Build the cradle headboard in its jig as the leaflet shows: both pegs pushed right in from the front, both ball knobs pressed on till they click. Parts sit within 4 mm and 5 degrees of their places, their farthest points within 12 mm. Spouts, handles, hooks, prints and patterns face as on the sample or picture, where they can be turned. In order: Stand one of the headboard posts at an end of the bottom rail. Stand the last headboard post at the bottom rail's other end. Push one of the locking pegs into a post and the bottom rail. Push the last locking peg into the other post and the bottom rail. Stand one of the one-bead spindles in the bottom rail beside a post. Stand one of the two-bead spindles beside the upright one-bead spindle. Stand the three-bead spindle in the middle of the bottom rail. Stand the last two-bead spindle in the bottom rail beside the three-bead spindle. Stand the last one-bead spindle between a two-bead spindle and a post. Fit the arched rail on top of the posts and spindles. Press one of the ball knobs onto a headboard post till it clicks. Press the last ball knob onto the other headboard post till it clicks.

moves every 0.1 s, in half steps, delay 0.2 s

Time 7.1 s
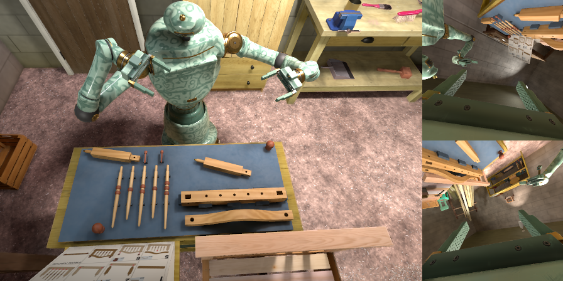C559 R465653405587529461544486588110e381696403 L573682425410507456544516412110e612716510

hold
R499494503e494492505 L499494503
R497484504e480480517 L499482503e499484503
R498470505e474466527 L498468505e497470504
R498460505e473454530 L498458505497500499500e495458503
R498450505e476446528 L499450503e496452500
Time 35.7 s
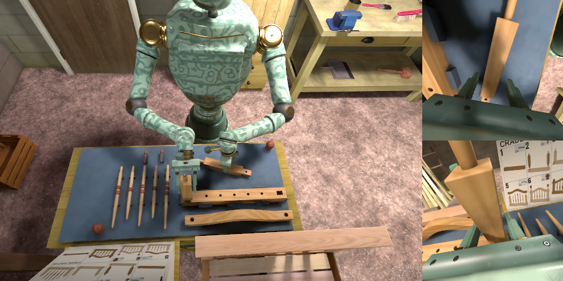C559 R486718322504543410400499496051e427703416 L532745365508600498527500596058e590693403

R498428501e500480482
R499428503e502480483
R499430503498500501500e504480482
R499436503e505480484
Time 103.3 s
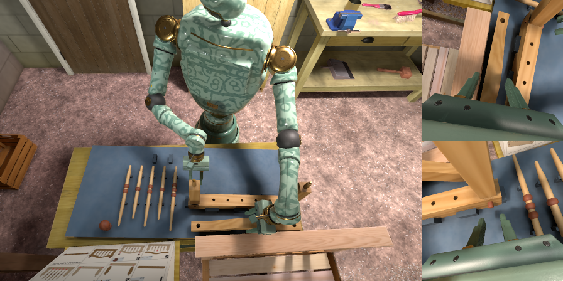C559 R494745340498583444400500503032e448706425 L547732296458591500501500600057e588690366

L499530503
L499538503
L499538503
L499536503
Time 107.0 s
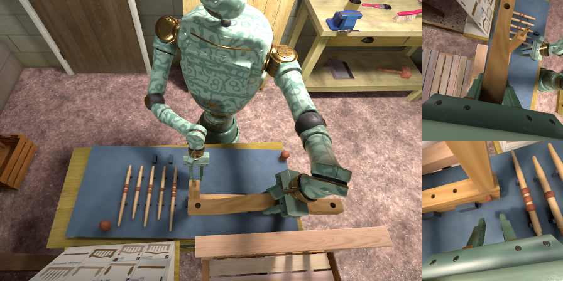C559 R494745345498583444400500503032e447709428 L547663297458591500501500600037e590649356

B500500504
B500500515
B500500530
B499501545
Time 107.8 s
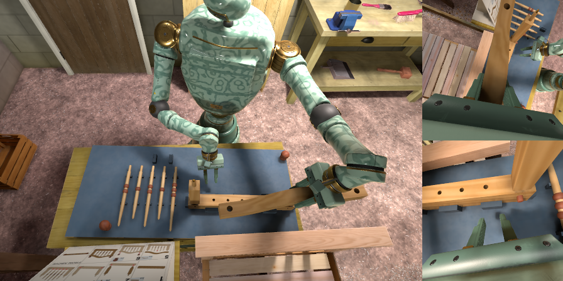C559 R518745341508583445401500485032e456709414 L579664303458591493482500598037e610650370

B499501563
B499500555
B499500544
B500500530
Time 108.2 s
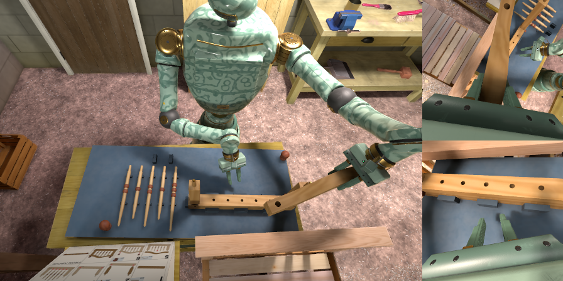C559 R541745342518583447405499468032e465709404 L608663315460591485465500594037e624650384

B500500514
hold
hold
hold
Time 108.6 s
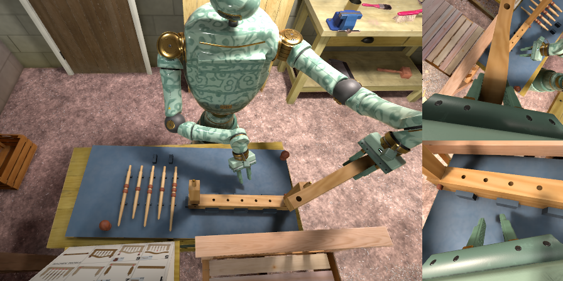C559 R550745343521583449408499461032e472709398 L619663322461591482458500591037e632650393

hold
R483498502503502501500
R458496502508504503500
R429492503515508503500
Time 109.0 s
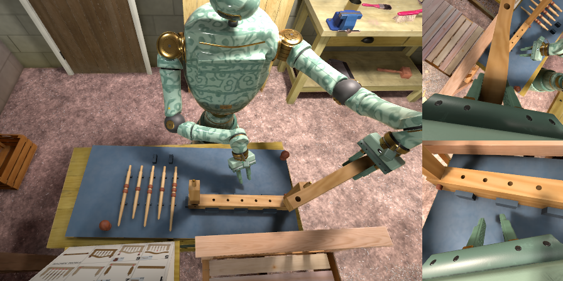C559 R550745343521583449408500461032e472709399 L619663321462591483459500591037e632650393

R407490504520510503500
R396490505522512504500e434490499
R392490505525512505500
R391490503525512505500
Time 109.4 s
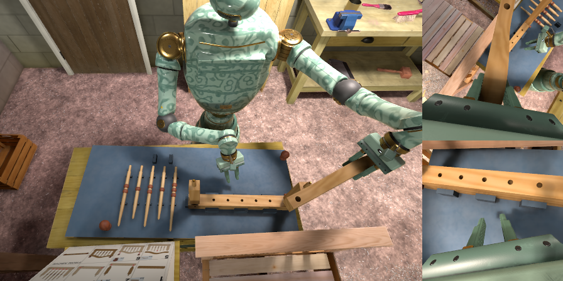C559 R533743344517589458406502467032e463709399 L618663321461591483459500591037e632650393

R392490505525512505500
R390488506525512505500
R390488506526512507500
R390488506526512507500
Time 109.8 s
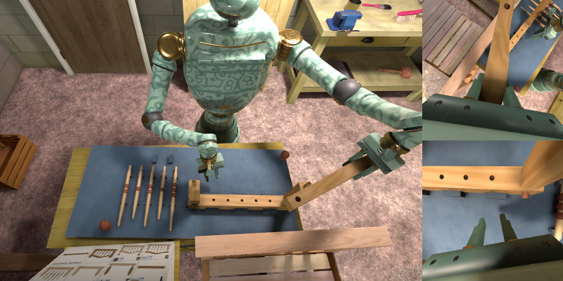C559 R506741345510597476403505477032e444704400 L618663321462591483459500591037e632650393

R390490506525512505500
R390490506525512505500
R390492506526512507500
R393500506526514507500e463470506
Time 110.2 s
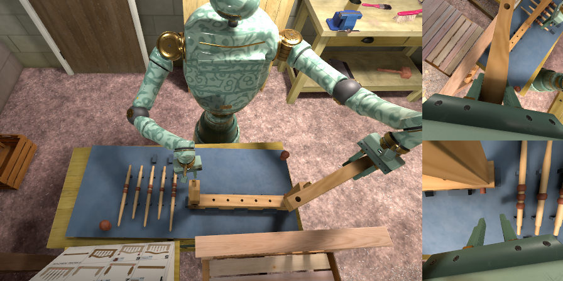C559 R485738346506599492401505486032e434698401 L618663321462591483459500591037e632650393

R397508506528514506500e471476506
R415522506528512506500e487486500
R438536507523512506500
R467540506516508505500
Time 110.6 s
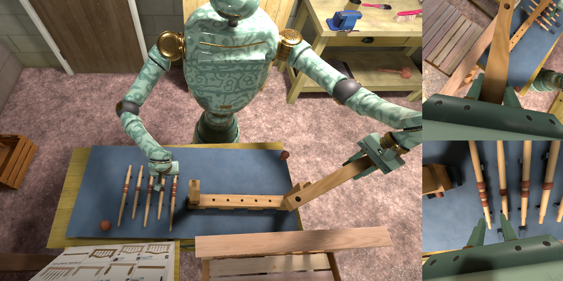C559 R462739347502599512400503497032e424692402 L618663321462591483459500591037e632650393

R490534503511504503500
R501520502505502502500
R501506502501502502500
hold
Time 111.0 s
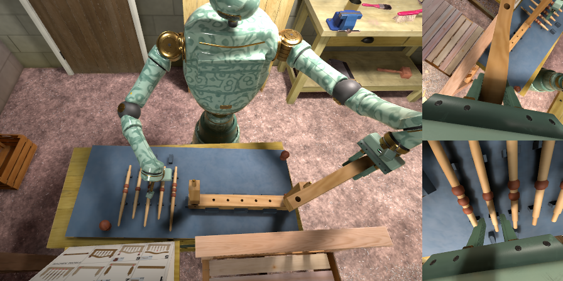C559 R457747347501597524400501502032e426692401 L618663321462591483459500591037e632650393

hold
hold
R499502498
R499508498
R498518496
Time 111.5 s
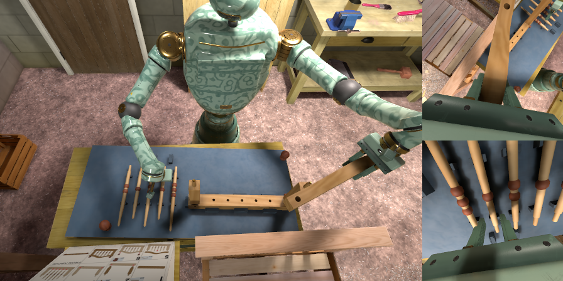C559 R457748348501597524400500503032e427692401 L618663321462591483459500591037e632650393

R496524497498502501500
R497526499
R498526501
R500520500
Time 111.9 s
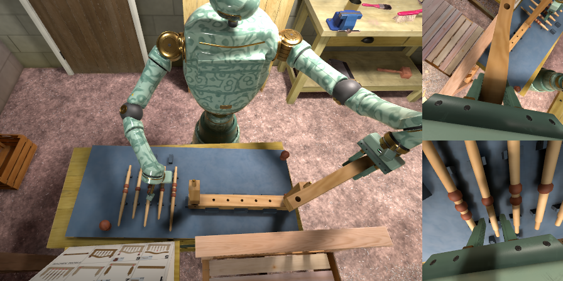C559 R456751347501597523400500504032e428694401 L618663321462591483459500591037e632650393

R500512500
R501506502
hold
hold
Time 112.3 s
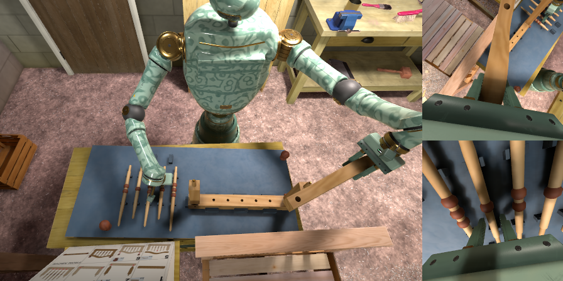C559 R456756346500597523400499504032e430696401 L618663321462591483459500591037e632650393

hold
hold
R500498500500500500468
hold
hold
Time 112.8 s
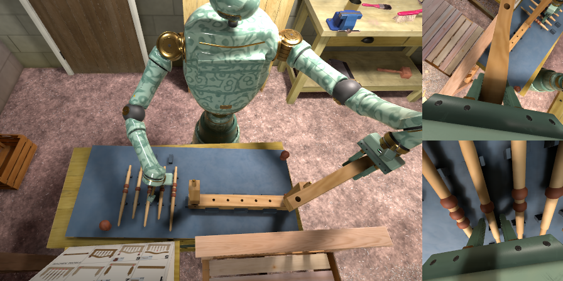C559 R456756347500597523400499504029e430696401 L618663321462591483459500591037e632650393

hold
R499496503
R501482502495498498500
R504466503487496498500
R516454514479494495500
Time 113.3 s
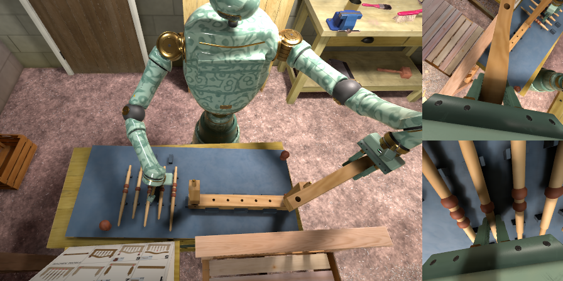C559 R456756347500597522400499504014e430696401 L618663321462591483459500591037e632650393

R530446527471494492500
R541452539468492490500e455502553
R550462548468490490500e463510555
R559468553466490491500e471510553
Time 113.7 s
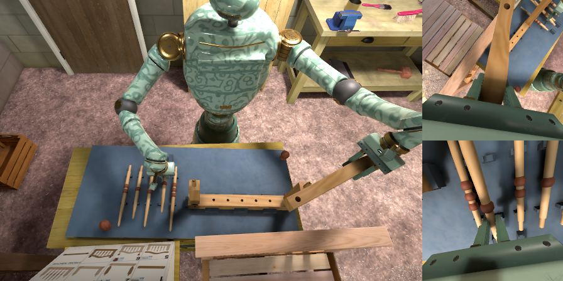C559 R461745350503600504400503499014e421694407 L618663321462591483459500591037e632650393

R564472552466492491500e479512547
R570474547468492490500e493520538
R579476538468490490500
R588476517466490491500
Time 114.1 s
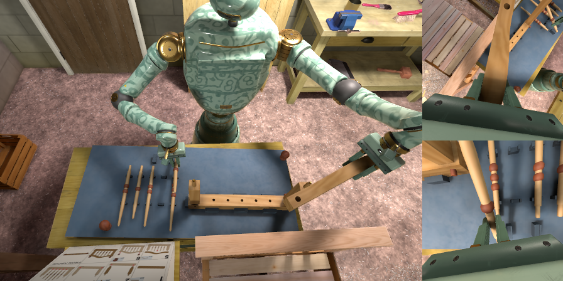C559 R474739361510597479401508490014e415697419 L618664321462591483459500591037e632649393

R597476499466492491500
R601476481469492492500
R600476468471492492500
R599478460471492492500
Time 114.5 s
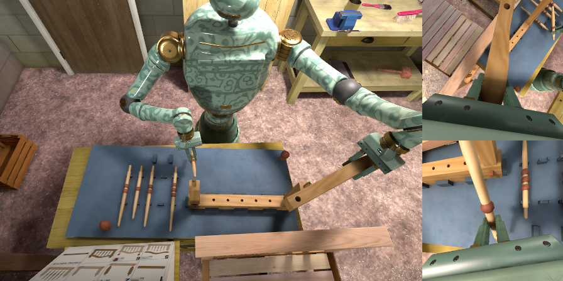C559 R494734364518588456403511481014e421705421 L618663321462591483459500591037e632650393

R598478458472492494500
R598478458472492494500
R597478456472494494500
R594478455474494493500
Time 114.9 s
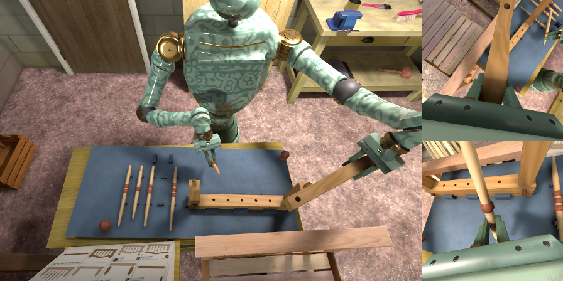C559 R516730355525576440404510472014e438713415 L618663321462591483459500591037e632650393

R596478454474492493500
R596480454474492493500e558490465
R594480455474492493500e556484464
R593480454472492494500e559482467
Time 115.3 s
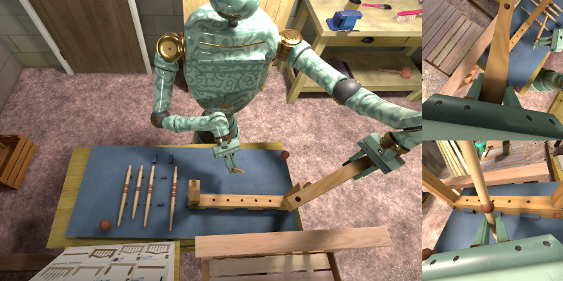C559 R538725345532562428406509466014e454715409 L618663321462591483459500591037e632650393

R595482453472492494500
R593484449474490493500
R588488445474490493500
R575498440474492493500e559470474
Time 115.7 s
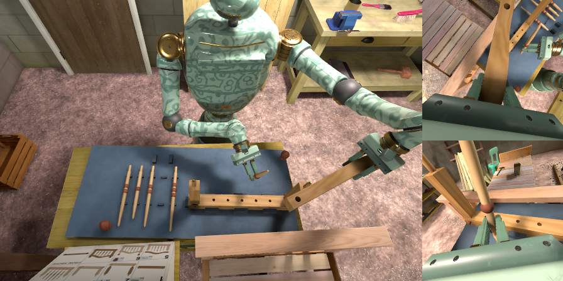C559 R559721334539544419409505459014e469712402 L618663321462591483459500591037e632650393

R559506440475494495500e551468478
R537510449482494496500
R519512463490496498500
R503510480496498500500
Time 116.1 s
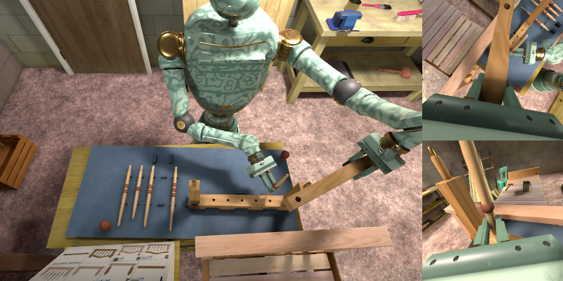C559 R576721320545525414412501453014e484704396 L619663321462591483459500591037e632650393

hold
hold
R497500499
hold
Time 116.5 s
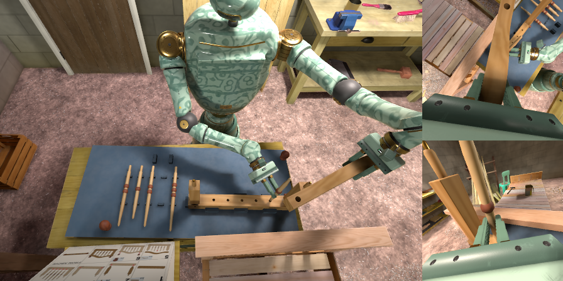C559 R576722317546523414412500453014e486703396 L618663321462591483459500591037e632650393

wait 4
R498498501
hold
hold
hold
R500504500
R500512500
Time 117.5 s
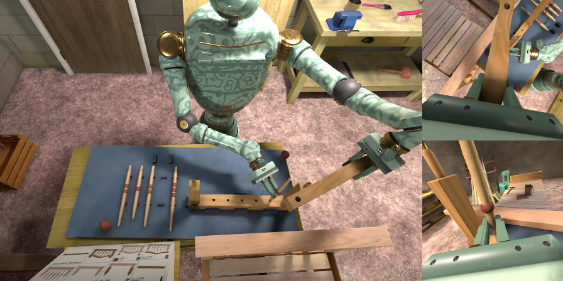C559 R576722317546523414412500453014e486703396 L618663321462591483459500591037e632650393

R501514502
R501512502
R501516502
R499522503
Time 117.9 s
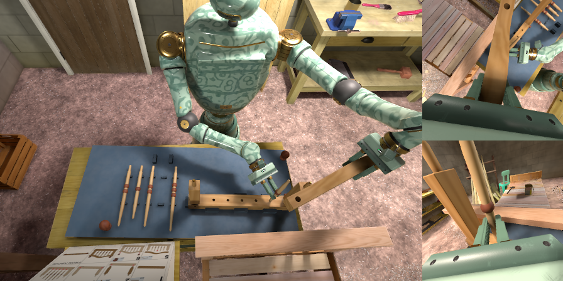C559 R576725317546523414412500453014e486704396 L618663321462591483459500591037e632650393

R499524503
R498528501
R498530501
R498530501
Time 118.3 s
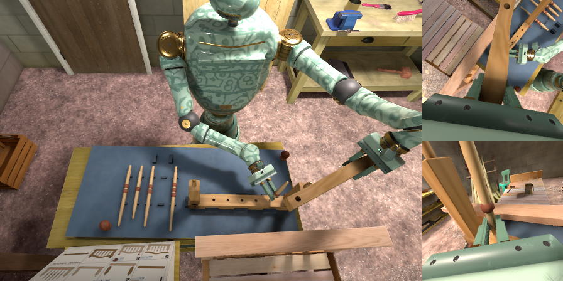C559 R576729317546523414412500453014e488705398 L618663321462591483459500591037e632650393

R498528501
R499524503
R498514501
R498506501
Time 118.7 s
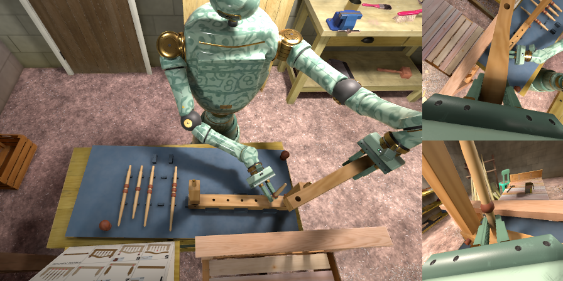C559 R576734317546522414412500453014e490706399 L618663322462591483459500591037e632650393

R498504501
hold
hold
R499498503500500500500
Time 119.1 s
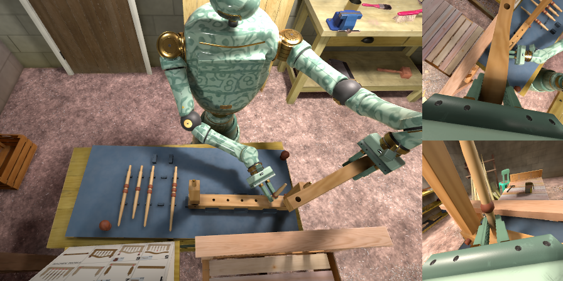C559 R576734317546522414412500453014e490706400 L618663321462591483459500591037e632650393

hold
hold
hold
R498498501500500500520
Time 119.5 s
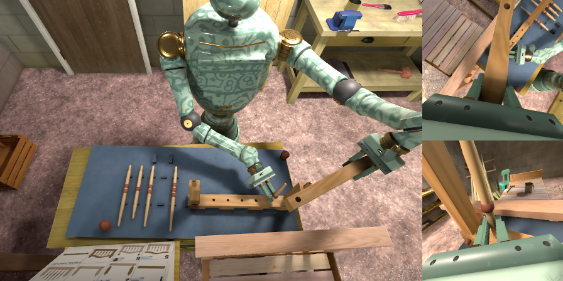C559 R576734317546522414412500453014e489706400 L619664321462591483459500591037e632650393

hold
hold
R501498502
R497500506503500501500
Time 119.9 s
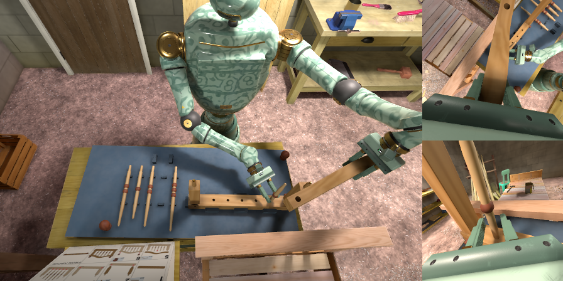C559 R576734317546522414412500453034e489706400 L618663321462591483459500591037e632650393

R488502520507502501500
R470504534513504502500
R444504545521508505500
R421504548526508507500e422524511
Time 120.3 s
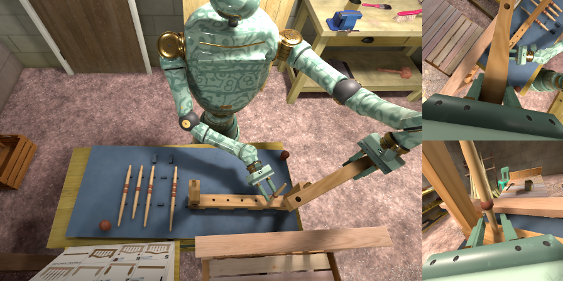C559 R573735321545528415411502454034e485709401 L619664321461591483459500591037e632650393

R405502538531508507500e413514507
R395502528531510508500e418508507
R394502522531510508500e422502507
R394502517533508507500e426494505
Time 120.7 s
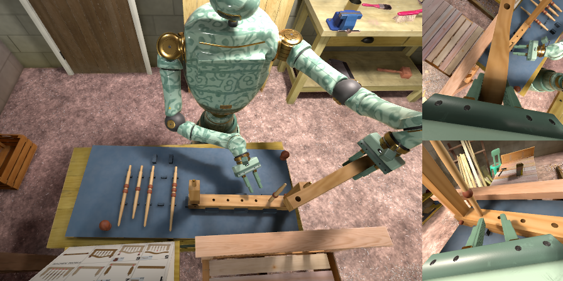C559 R556735329538545420409506460034e472712403 L618663321461591483459500591037e632650393

R392502514533508507500e428488504
R390502515531510508500e431484502
R390502515531510508500
R392500514531510508500
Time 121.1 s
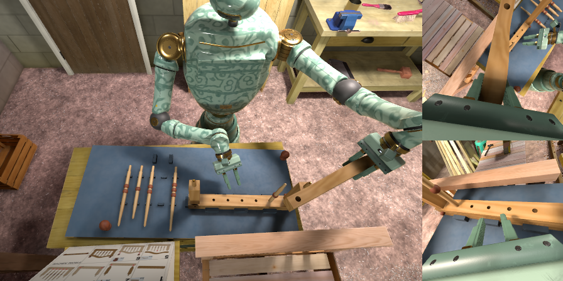C559 R530736334530568433406510469034e451711404 L618663321462591483459500591037e632650393

R392500514533510507500
R392500514533508507500
R390500515532508510500
R390500515532510510500
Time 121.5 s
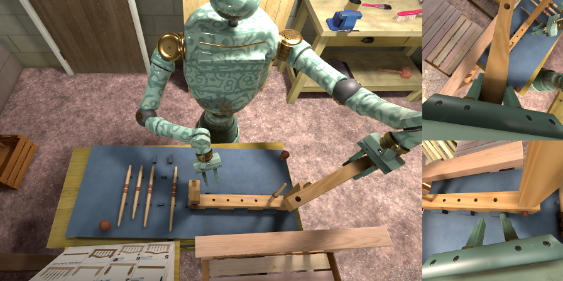C559 R507736337522584450403512477034e437705405 L618663321462591483459500591037e632650393

R390498515533510507500
R390498515533510507500
R390500515534510509500
R391500516534508509500
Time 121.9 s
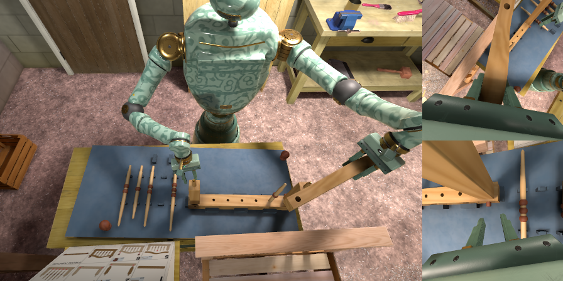C559 R483735340514594470401510486034e424697406 L618663321462591483459500591037e632650393

R391500516533510507500
R391504516534510509500
R396510516534510509500
R407520517534510509500
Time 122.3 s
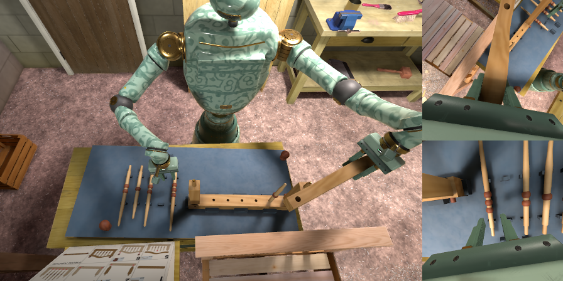C559 R462736343508599491400508494034e418690407 L618663321462591483459500591037e632650393

R427534516531508508500
R452542512527506508500
R477542508519504506500
R491532505511504503500
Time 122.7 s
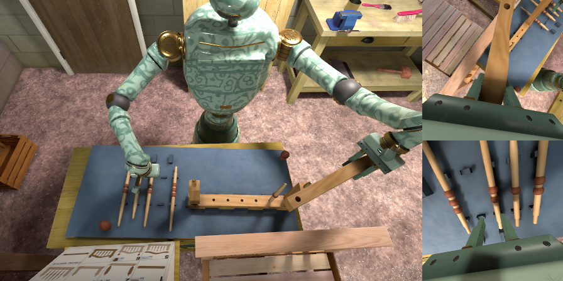C559 R444741347503599515400502502034e416685406 L618663321462591483459500591037e632650393

hold
R501502502
hold
hold
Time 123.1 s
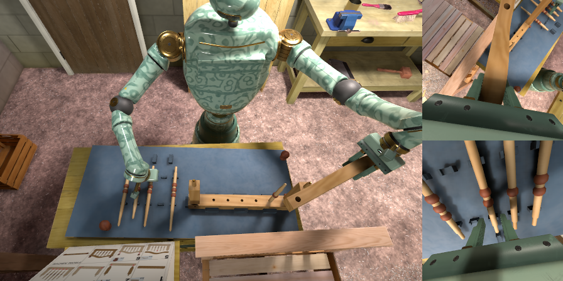C559 R442747347501597523400500504034e419687403 L618663321462591483459500591037e632650393

hold
hold
R498504501
R500510500
R500518500500498500500
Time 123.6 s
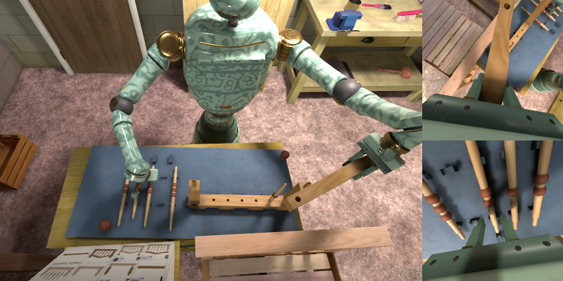C559 R442747347501597522400500504034e419687404 L618663321462591483459500591037e632650393

R500524500
R500528500
R500528500
R500520500500500500500
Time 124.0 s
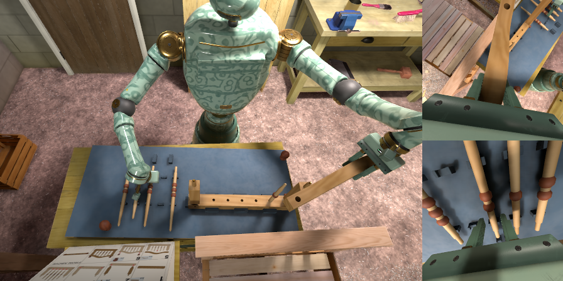C559 R442752347501597523400500503034e421689403 L618663321462591483459500591037e632650393

R500512500
hold
R499500503
hold
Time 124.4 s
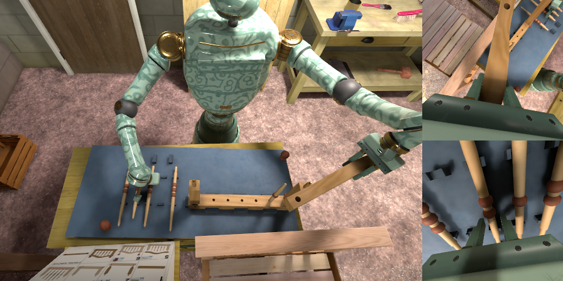C559 R442756347501597523400500503034e423691403 L618663321462591483459500591037e632650393

hold
R500500500500500500466
hold
hold
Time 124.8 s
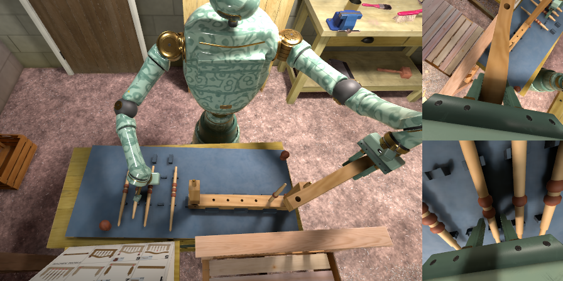C559 R442756347501597523400500503034e423691403 L618663321462591483459500591037e632650393

hold
R501496502
R501480502495500498500
R504464500487498498500
R518450504477498499500
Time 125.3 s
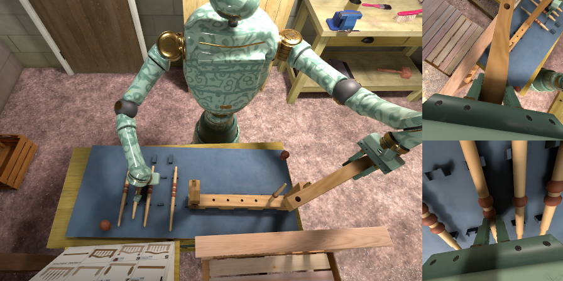C559 R442756347501597523400500503014e423691403 L618663321462591483459500591037e632650393

R532442510470496498500
R546444514466496495500
R555454519465496494500
R561460522463494494500
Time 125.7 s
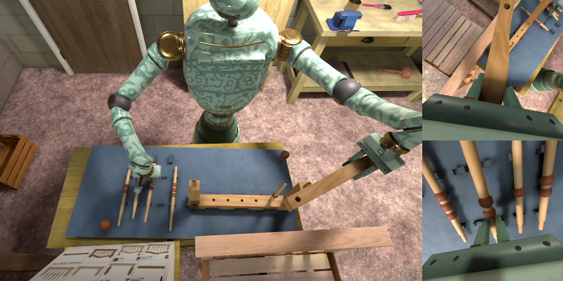C559 R448744348502600503400502501014e413687412 L618663321462591483459500591037e632650393

R566464522464494496500e485508532
R568466523464496496500
R570468522463496494500
R572468521463494494500
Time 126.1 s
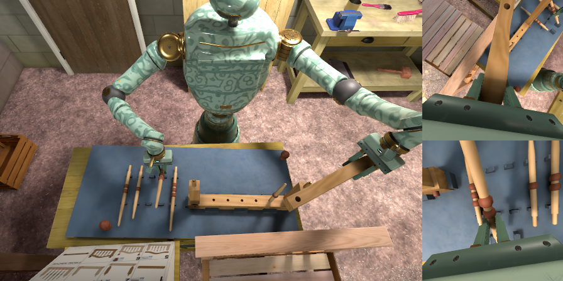C559 R459737352504598479400504496014e409687417 L618663321462591483459500591037e632649393

R574466520463494494500
R578466516463494494500
R585468507464496496500
R594472494466496495500
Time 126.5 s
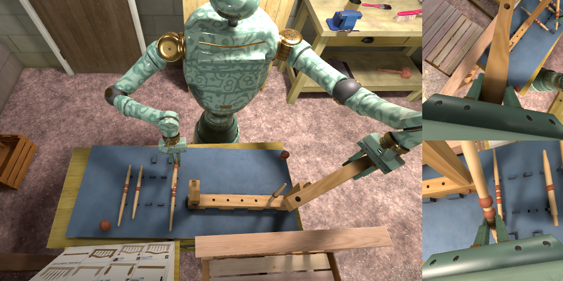C559 R475730356509588453401505491014e410692421 L618663321462591483459500591037e632650393

R601476481469496496500
R602482471471496497500
R600484463474496498500
R599486460474498498500e584526463
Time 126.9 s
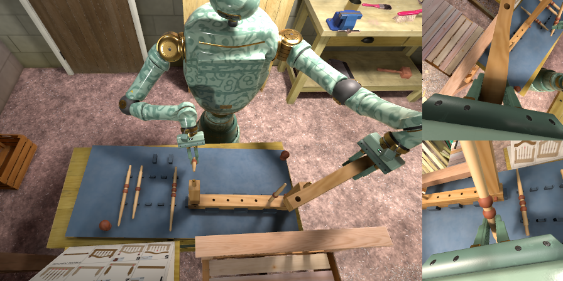C559 R496724355513573433401505487014e424704417 L618663321462591483459500591037e632650393

R598488458476498497500e581514460
R597488456477496499500e579508461
R597490456477496499500e577500462
R596490454478496498500
